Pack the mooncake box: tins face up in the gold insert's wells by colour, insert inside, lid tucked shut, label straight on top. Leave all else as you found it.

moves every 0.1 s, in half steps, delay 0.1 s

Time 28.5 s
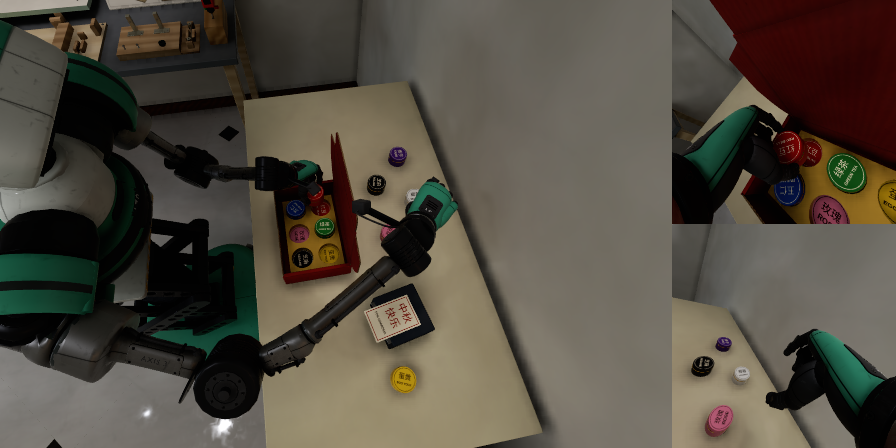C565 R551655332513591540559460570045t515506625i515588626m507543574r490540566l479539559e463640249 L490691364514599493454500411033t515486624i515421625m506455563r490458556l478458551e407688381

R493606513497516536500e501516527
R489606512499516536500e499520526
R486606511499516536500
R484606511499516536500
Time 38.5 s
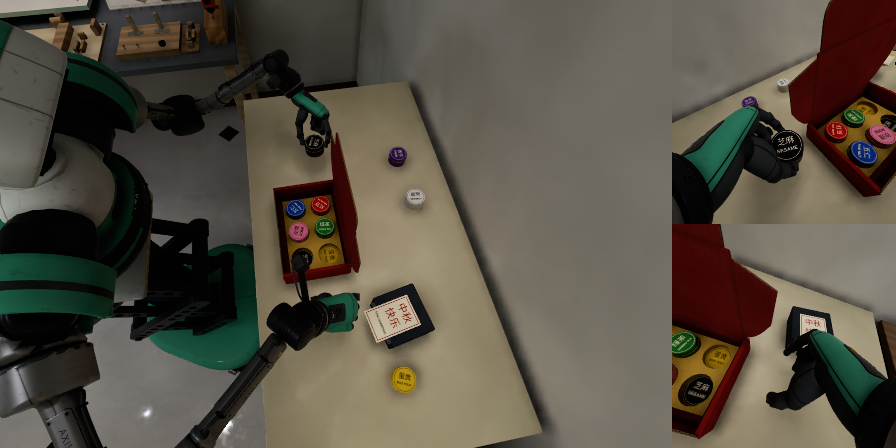C565 R505686286486593533599513505044t515506624i515588626m507543574r490540566l479539559e429638206 L488680398494588453401501514031t515483624i515418625m506455563r489457556l478458551e393679420

R564504423487538495500 L464504391500504502500
R563514429487538495500 L481510386498504502500
R562518433487538495500 L492514386498504502500
R564522435489538496500 L500516386500504500500e519520455
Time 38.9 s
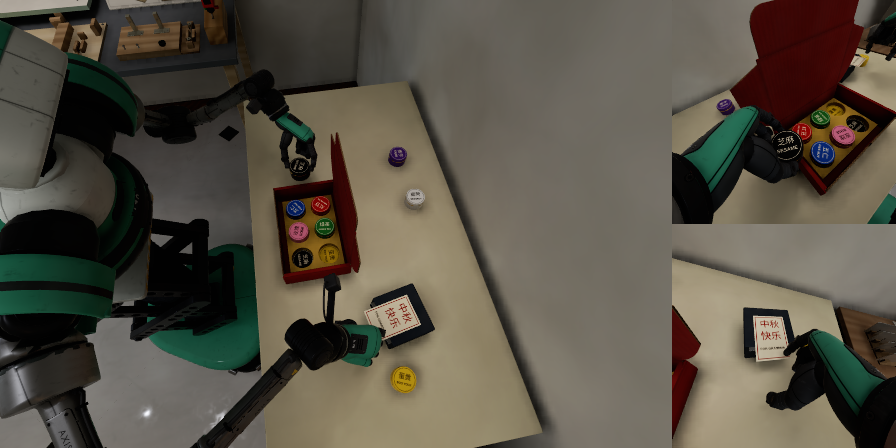C565 R518686270496596527597510478044t515506624i515588626m507543574r490540566l479539559e431638207 L480681377493588452401500516031t515483624i515418625m506455563r489457556l478458551e388684415

R563524437489538496500 L506516387500504500500
R563528439489538496500 L512518388
R562532441489538496500 L515522391500502500500
R562534443489538496500 L517522391500502500500
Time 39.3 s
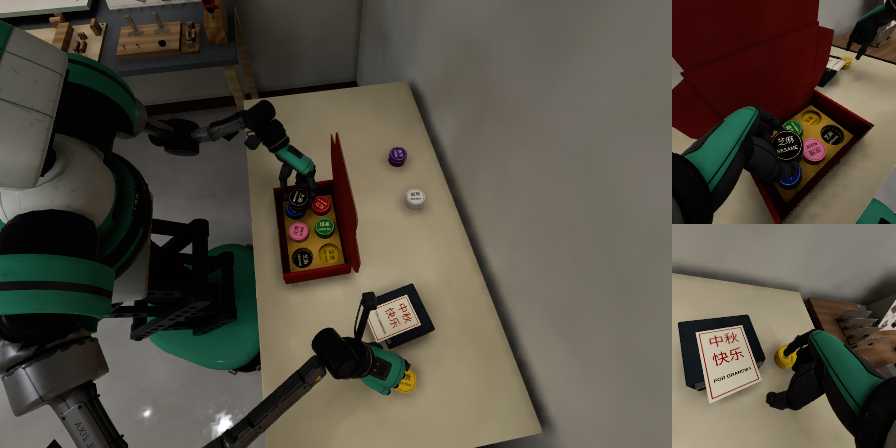C565 R531691256505598520588505452044t515506624i515588626m507543574r490540566l479539559e436642211 L481685354491588453402500519031t515483624i515418625m506455563r489457556l478458551e393687406

R557532448490534498500 L519522392498502500500
R537520468492522498500 L522520398498502500500
R514510489 L519520414500502498500e534494474
L510510447e525490497
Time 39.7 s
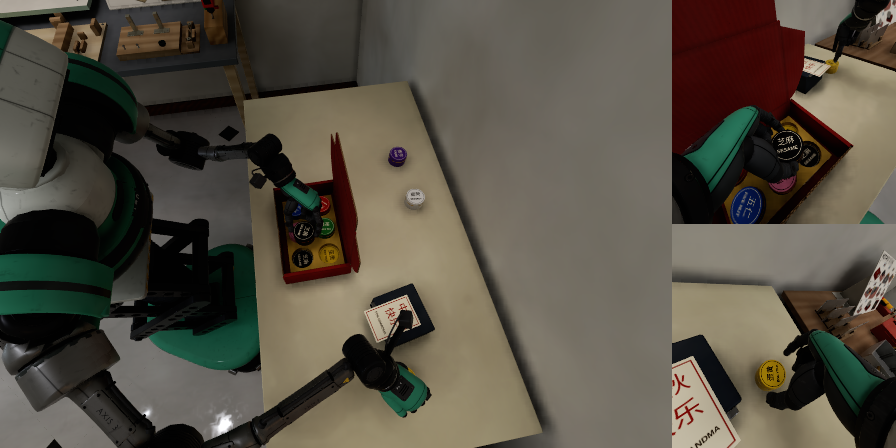C565 R542697246510599512575501434044t515506624i515588626m507543574r490540566l479539559e442647218 L485689332490587452402499520031t515483624i515418625m506455563r489457556l478458551e400689396

L503504482
R497498504
hold
hold
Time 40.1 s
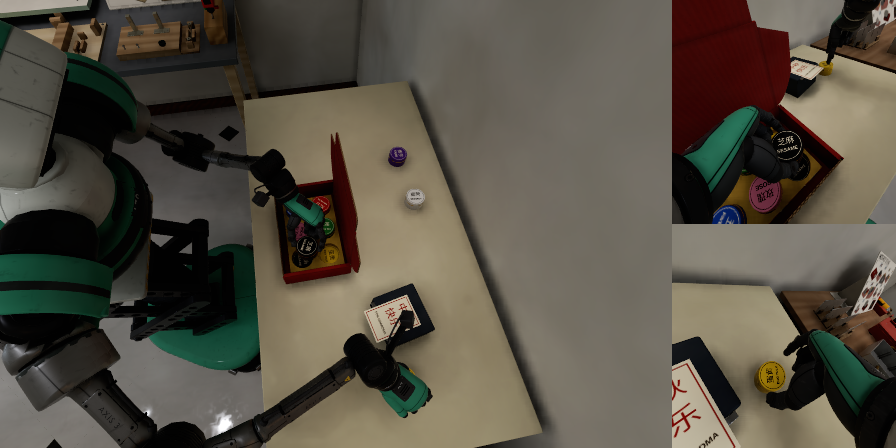C565 R543697246510599511574500433044t515506624i515588626m507543574r490540566l479539559e442647218 L486691325490588453402500521031t515483624i515418625m506455563r489457556l478458551e403688395

hold
R502516502 L485512495
R501530504t500502500i500498500 L471528490
R501540504t500505500i500496500e503508507 L473542491
R500538500i500496500 L488546498
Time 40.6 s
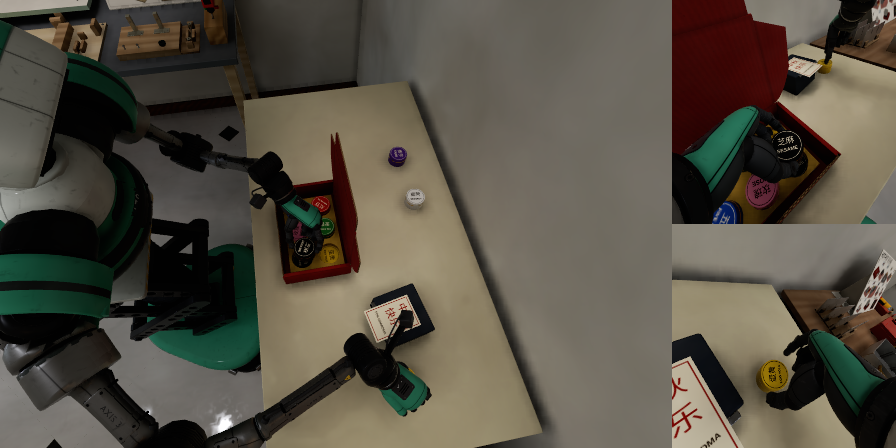C565 R543700246510599511575500433044t515506624i515587626m507543574r490540566l479539559e442648219 L484694324490588453402500521031t515483624i515418625m506455563r489457556l478458551e400689395

R500528500t500504500i500496500 L498544502
R498518500t500504500i500496500 L500536500
R500506500i500495500 L500526500
Rt500503500i500495500 L498520500t500489498i501511499
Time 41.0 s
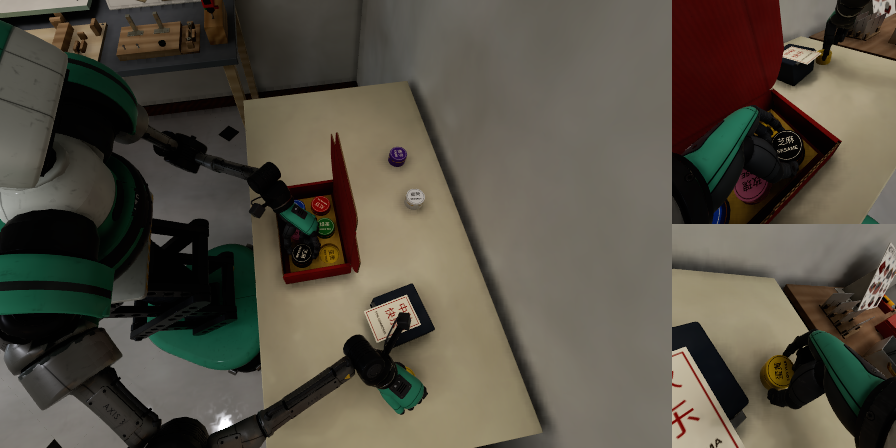C565 R543706246510599511574500433036t515512624i515582626m507543574r490540566l479539559e442649220 L483702324490588453402500521031t515483624i515418625m506455563r489457556l478458551e396690396

Rt500499500i500499500 L498510500t500496500i500504500
Rt500505500i500495500m500500499 Lt500501500i500499500
Rt501511499i501490499m500500497r500500497l500500497 L500500500t500501500i500499500
Rt501515498i501486498 Lt500502500i500498500
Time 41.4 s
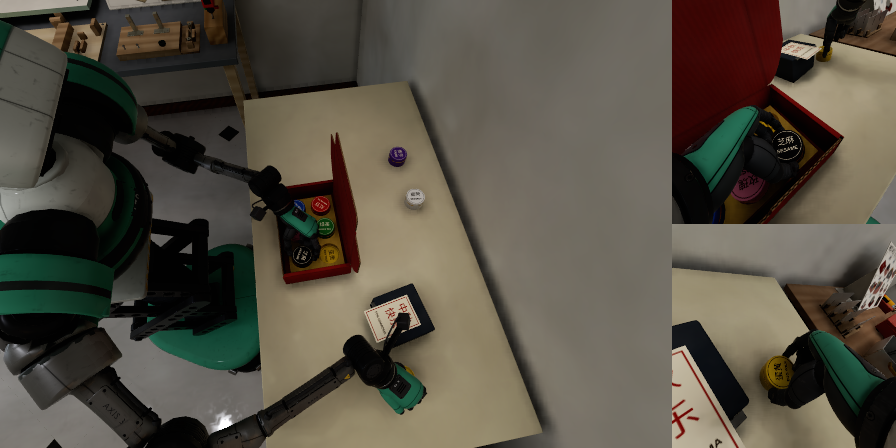C565 R543707246510599511574500433034t515513625i515580626m507543574r490540566l479539559e442649220 L482705324490588453402500521033t515484625i515416625m506455563r489457556l478458551e395690396

Rm500500497r500500497l501500497 Lt500502500i500498500
Rt501516498i501485498m500500497r500500497l501501498 Lt500502500i500498500
Rm500500497l501501498 L500500500t500503500i500499500m500500502r500501501l500501501
Rm500500497r500500497l500500498 Lt500504500i500501500m500501506r501503503
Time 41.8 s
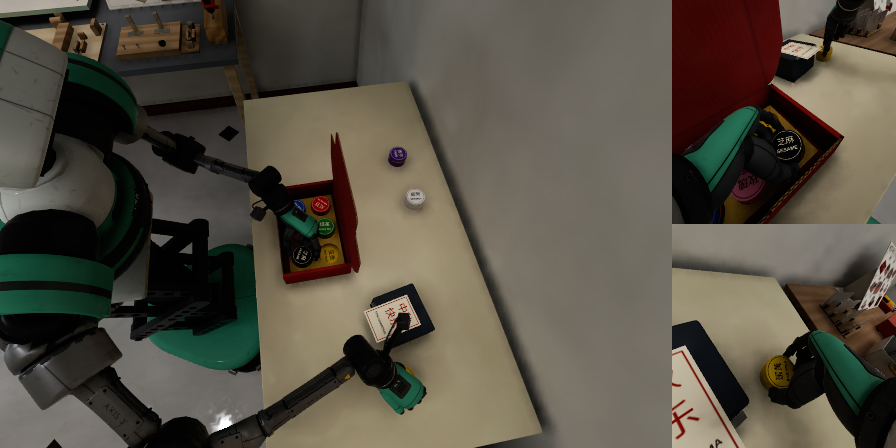C565 R543707246510599511574500433032t515514624i515579625m507544569r490540562l479540555e442649220 L483705324490588453402500521037t515486625i515414625m506455563r489457556l478458551e395690396

Rm500500497r500501497l500500498 Li500503500m500500506r500502506l501502505
L500494500m500500506
R500492500m500500497r500501497l500501498 L500468500m500500503
R500480500 L499438506498498500500m500501502r500500502l500500502
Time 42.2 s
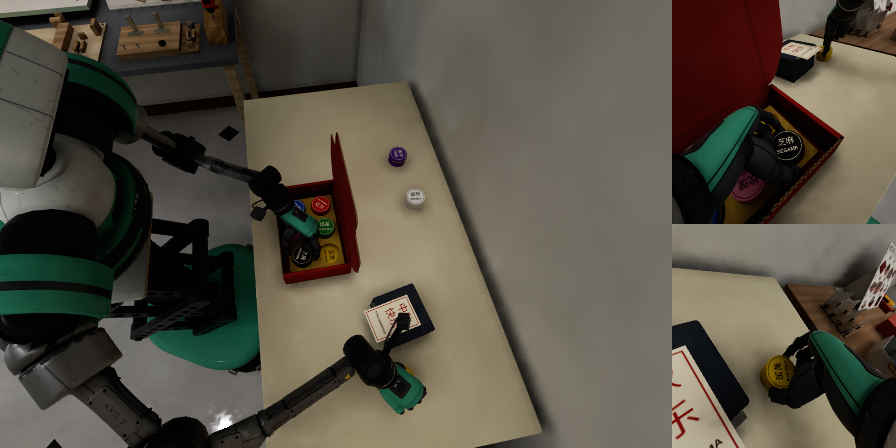C565 R543707246510599511574500433032t515514624i515579625m507544566r490541559l479540553e442649220 L483704324490588453402500521039t515490625i515417625m506456570r490460562l478460555e395690396

R500456500 L496422530492492498500r500500502
R495436503m500501498r500501499l500501499 L490422559487482495500t500498500i500503500m500500503r500500504l501501504
R477422514 L487434587483474495500t500493500i500508500
R454420528 L484448601479470492500t500489500i500512500
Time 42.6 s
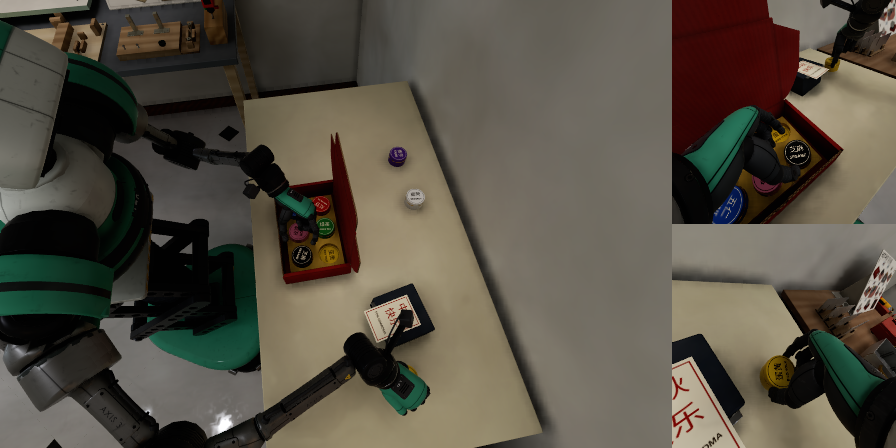C565 R542698247510599511574500433032t515514624i515579625m507544563r490542557l478541551e442647219 L482689331497585447401503512037t515489625i515419625m506457573r490460565l479461558e395690398

R431434542 L485458607477468491500t500489500i500512500
R417452549 L485462607479466492500t500490500i500505500
R412470556e476482475 L487464608481466494500t500497500i500505500
R412484562e485488485 L489464608483464495500t500496500
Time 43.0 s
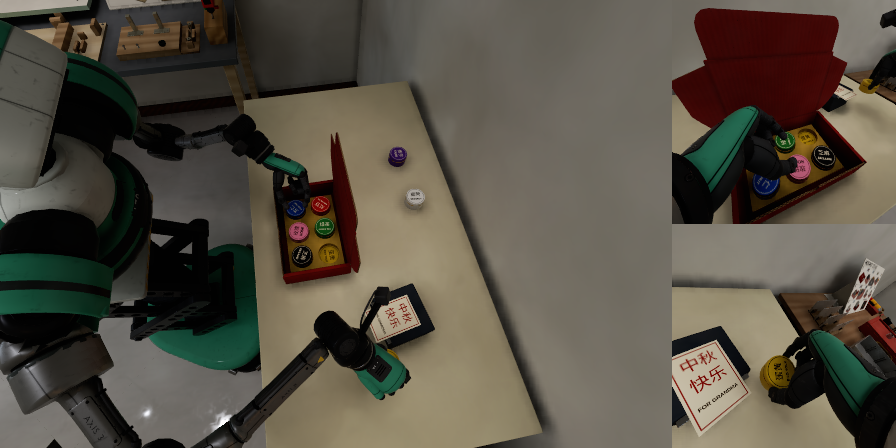C565 R529685255511599511574499433033t515514624i515579625m507545563r490542556l478542551e438643213 L479680352515576436401509488019t515477625i515430625m506456574r490460566l479461560e380690406

R424498577e502504502 L493464609485462493500t500498499i500505499l500499499e441500499
R437506592 L497468607487462493500t501492498i501509498m500500498r500500498l500499498e453502491
R449510602 L512474604489462494500t500499500i500500501m500500501r501500500l500499500
R457510604 L528478597487462493500i500498501m500500501l500500501
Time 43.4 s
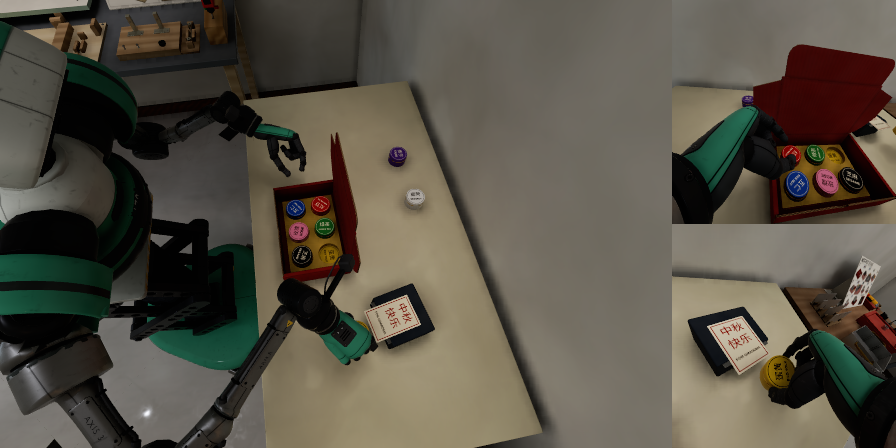C565 R514685271511599511574499433033t515514624i515579625m507545563r490542556l478542551e438643213 L479673374535567435408511463010t515472624i516437624m506456573r490460565l479461559e368689406

R461512605 L546488588485462493500r500500501
R461512605 L560494577483464495500
R463514607e543532574 L571498567481466494500
R465514605 L571500555483470495500
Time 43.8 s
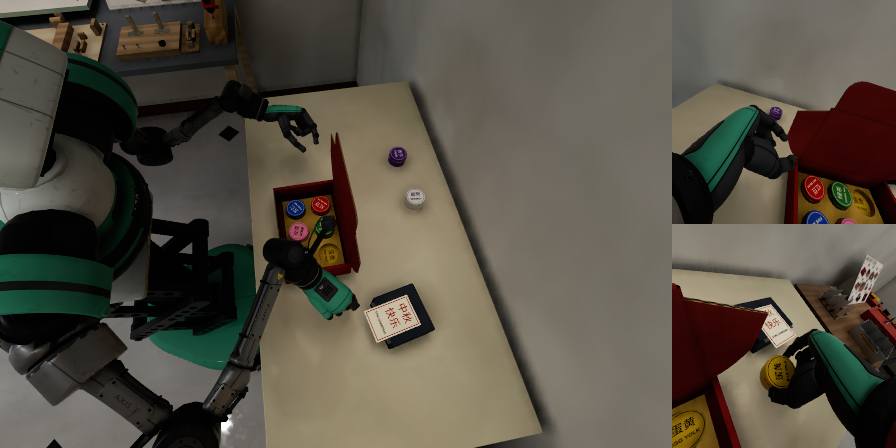C565 R506687292511599511574500433033t515514624i515579625m507545563r490542556l478542551e446651225 L489670392553558439421509440014t515474625i515433626m506456574r490460566l479461560e370691403

R468514604 L546502534488480498500
R468514604 L520502512
R469512598e524520584
R473510584e523504570
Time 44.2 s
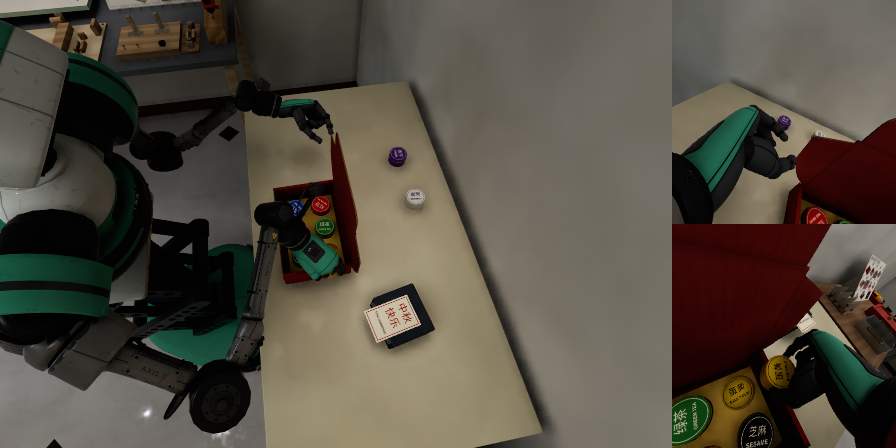C565 R500690313510599511574500433033t515514624i515579625m507545563r490542556l478542551e453658242 L497670398561553441428505431014t515474625i515433626m506456574r490460566l479461560e378692399

R484508550e516498542
R495504517e508498514
R500500500 L500498498
hold
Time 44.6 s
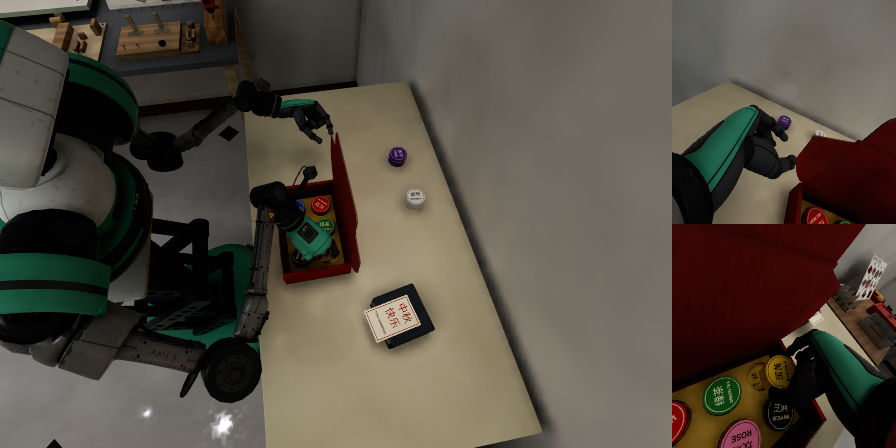C565 R497692322510599511574500433033t515514624i515579625m507545563r490542556l478542551e457658252 L497671398561553441428505430014t515474625i515433626m506456574r490460566l479461560e378692399

hold
hold
R513512509 L495468493515502499500t500498500i500501500
R521526516t500516498i502485498r500501499 L491434484529506499500
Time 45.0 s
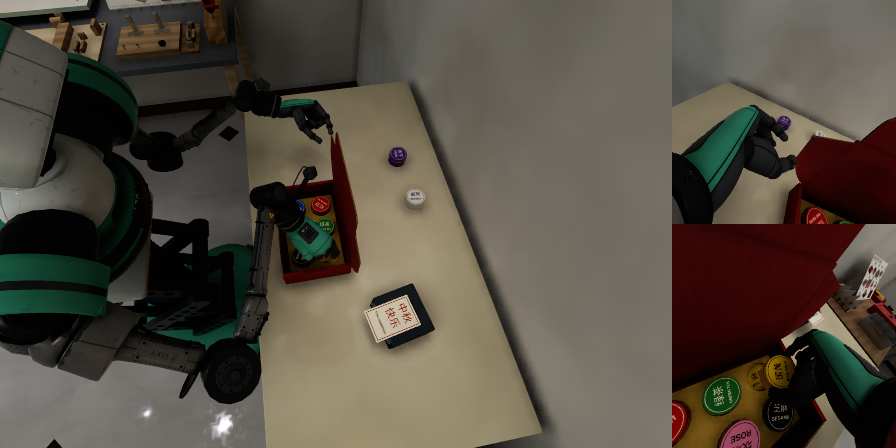C565 R497692322510599512574500433033t515514624i515579625m507545563r490542556l478542551e457658252 L497670398561554442428506431014t515474625i515433626m506456574r490460566l478461560e378692399

R517540516 L488414477535510499500t500499500
R507544507 L489416473535510499500
R502542500 L490418467537510499500
R500534498500500498500 L494418460537510499500
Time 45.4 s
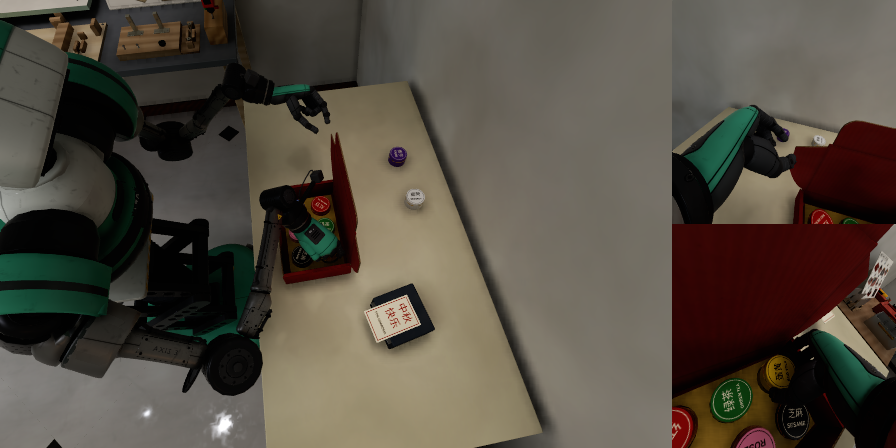C565 R500700325510599511574500433032t514514624i515579626m507545563r490543556l478542551e456660254 L495654393559566453425523438012t515472625i515434626m506456574r490460566l478461560e385689406

R500526500 L500422449537510499500
R498520500t501512499i501488499 L506426440535510499500
R500510500t500504500i500496500 L512436429535510499500
Rt500499500i500501500 L519448424535510501500
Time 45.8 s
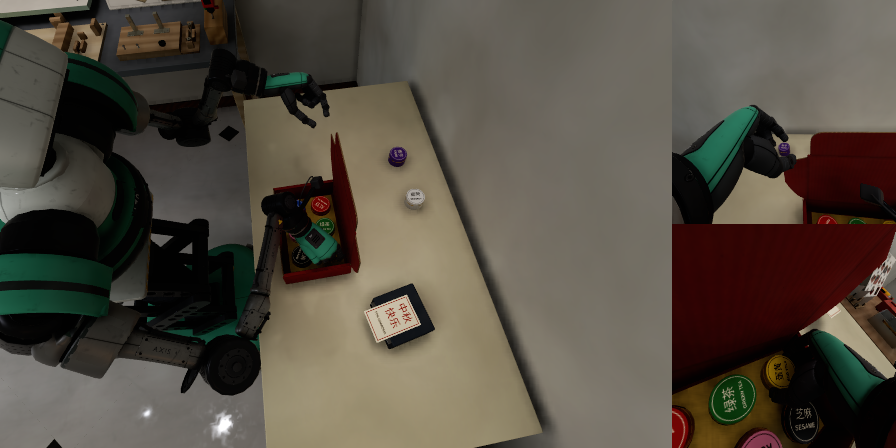C565 R500705325510599511574500433033t514514624i516579626m507545563r490543556l478542551e455662254 L495639383556576467421537451012t515472625i515434626m506456574r490460566l478461560e400682413

R500500500t500499500i500501500 L526464421535510501500
R500494500t500498500i500502500 L531474423537510499500
R500470500t500498500i500502500e509486498 L535486423535510499500
R498440498502500498500t500497500i500502500e513478494 L537494424535510499500
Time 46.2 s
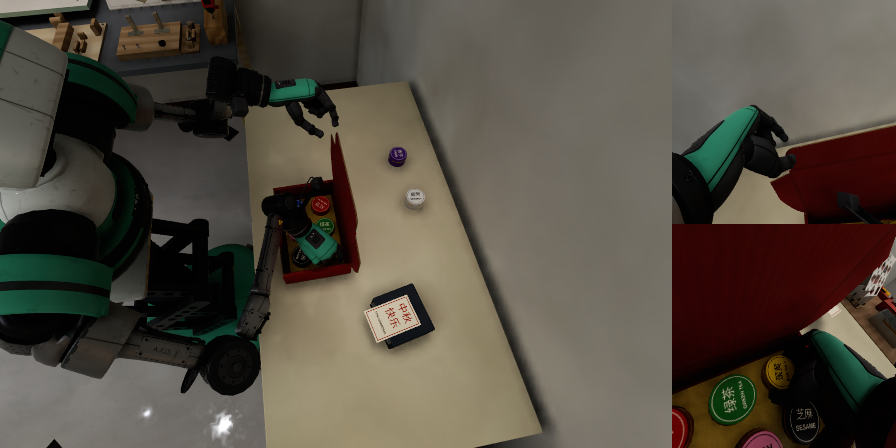C565 R500705325510599511574500433036t514512625i515581626m507545563r490543556l478542551e455662254 L500632368555582484419548467012t515472625i515434626m506456574r490460566l478461560e417672411

R489424486509496494500m500500502r500499501l500499501e504478468 L539502426535510499500
R477428471516492489500t501503500i499498500m500499512r500497510l501497509e490484439 L540506432533508498500
R470444457524490482500t501510500i499492500e474488413 L525504456521506498500
R469462451528488481500t501512500i500489500l501499506
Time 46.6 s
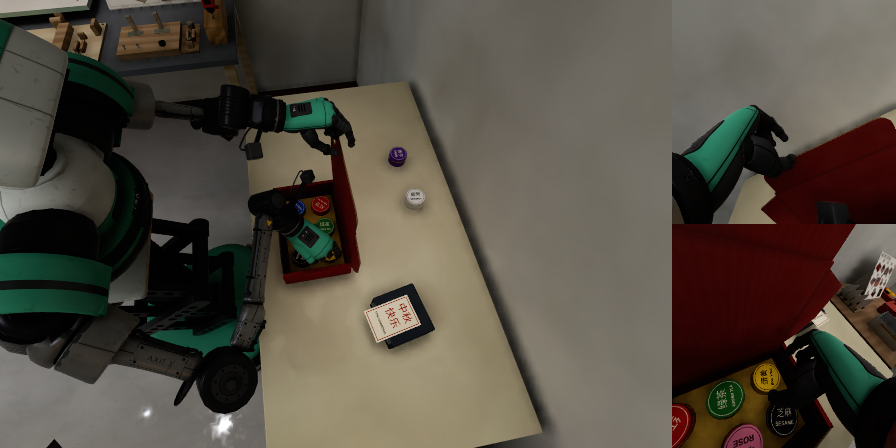C565 R498690322516597520577501436036t514511625i515582626m507543570r490540561l479539556e455658248 L508633354555584501417554484012t515472625i515434626m506456574r490460566l479461560e428665405

R472474448529488479500t501511500i501488500 L500498498
R477476449530488479500t500509500i500493500
R492480446531488477500t500503500i500495500
R511484441531486477500 L498500500
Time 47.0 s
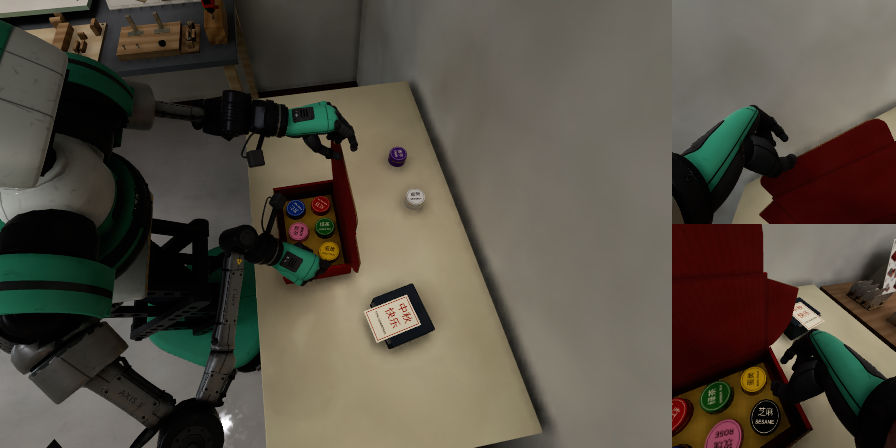C565 R493684312527587541582501443017t515524625i515569626m507543575r490540566l479539559e445656227 L509633353555584501418555485012t515472625i515434626m506456574r490460566l479461560e429664404

R539486436529486477500t501504499i501494499m500500499
R562484435529486479500t500502500i500499500m499500500
R575476441530486479500
R577464450531486477500
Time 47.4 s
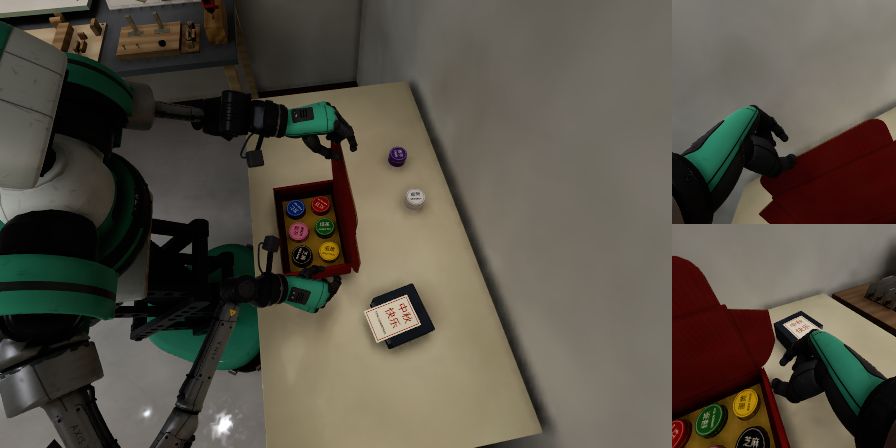C565 R502681300535572560587499451013t515527624i516566626m506543574r490540566l479539559e430644208 L508633353555584501418555485012t515472625i515434626m506456574r490460566l478461560e429664404

R575452460529486477500
R565450468526486481500
R542464482517490487500
hold
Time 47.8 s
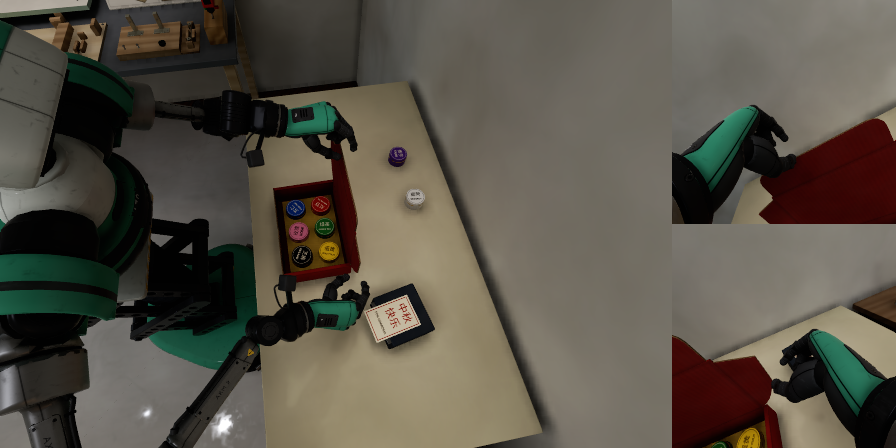C565 R516671293536555575591495460014t515526625i515567626m506543574r490540566l479539559e423635202 L509633353555584501418554485012t515472625i515434626m506456574r490460566l478461560e429664404

hold
hold
hold
Rt500496501i500506501m500500504
Rt500484502i500513501m499504520
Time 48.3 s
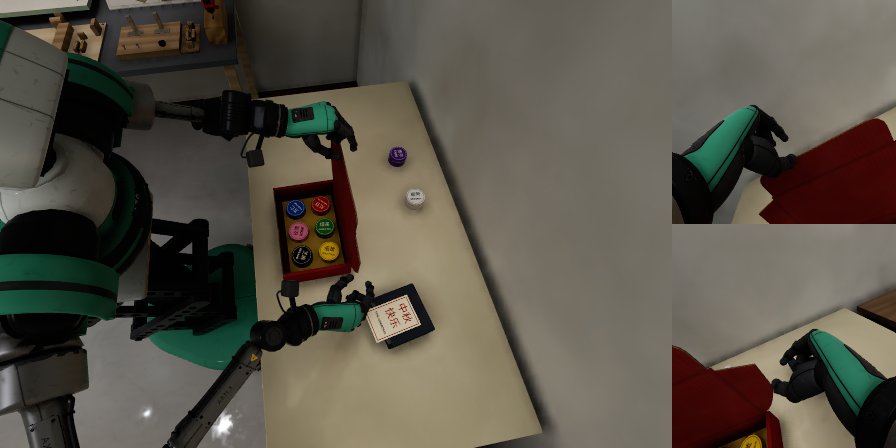C565 R516670293537553576592494460014t515526625i515567626m506543575r490540566l479539559e422635202 L509633353555584501418555485012t515472625i515434626m506456574r490460566l479461560e429664404

Rt500471501i503526501m499525542
R500498500t500468498i506531498m499548544
Rt500477496i505519498m501557528
Rt500488497i505512498
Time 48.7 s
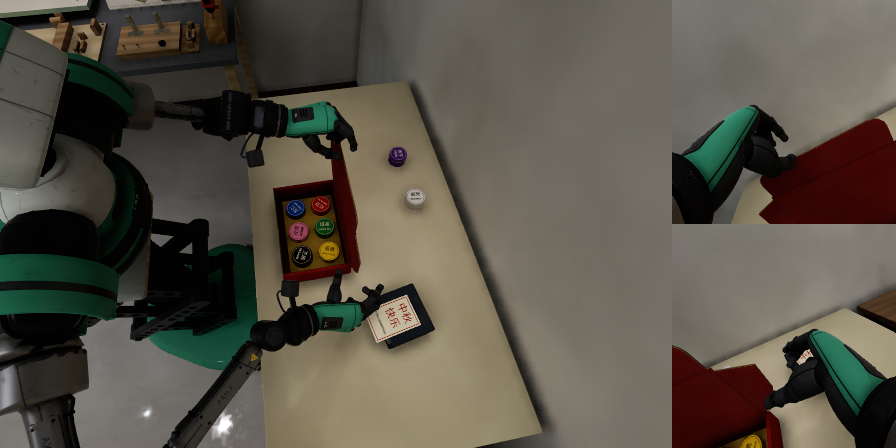C565 R516670293537553576592494460076t515496625i520597626m505576622r490540566l479539559e422635202 L509633353555584501418555485012t515472625i515434626m506456574r490460566l478461560e429664404

Ri503506498m501519500
Ri502504499
Ri501502500
Rt500504501i501492501m500494500 L498508500
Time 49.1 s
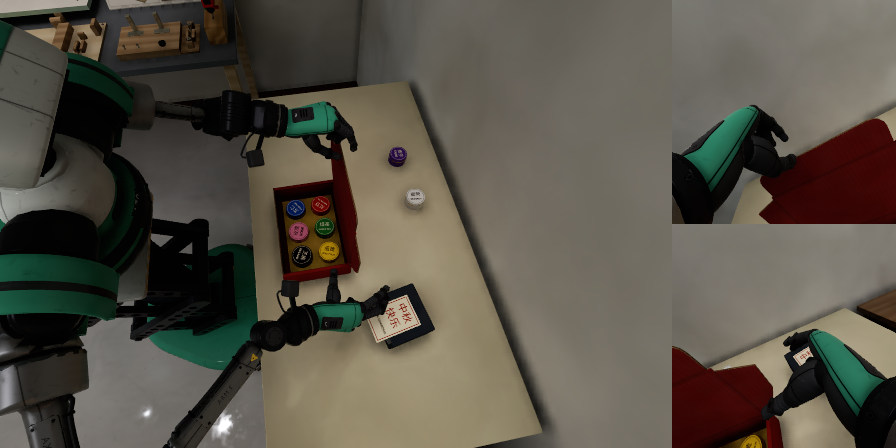C565 R517670293537553576592494460096t515488623i523605624m506605625r490540566l479539559e422635202 L509633353555584501418554485012t515472625i515434626m506456574r490460566l479461560e429664404

Rt500509501i500485501m500488500 L494530501
Rt500512501i500488500m500487500 L490550500t500495500i500505500
Rt500513500i500490499m501487500 L492556500500500498500i500506500
Rt500512500i500489500m501488500 L496548499501500496500t500495500i500506500e470520517
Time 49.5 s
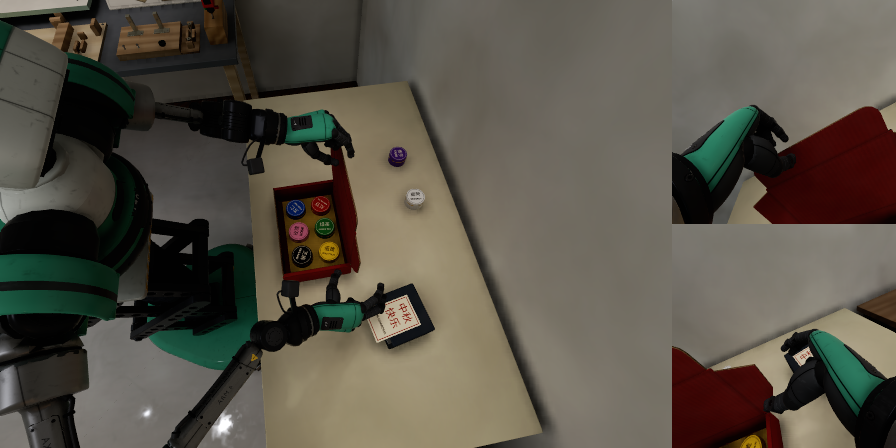C565 R517670293537553576592494460079t515498624i524591625m506593625r490540566l479539559e422635202 L507640353555583501418555485009t515470625i515436626m506456574r490460566l478461560e426667405

Rt500512500i500487500m500488500 L498532500501500494500t500495500i501506500
Rt500513500i500487500m500488500 L496516499502500492500t500495500
Rt500512500i500488500m500488500 L492508498502500488500t500495498i501507498l500500499
Rt500510500i500489500m500488500 L488508498504498480500t501490496i502512495m500500497r500500497l500500497
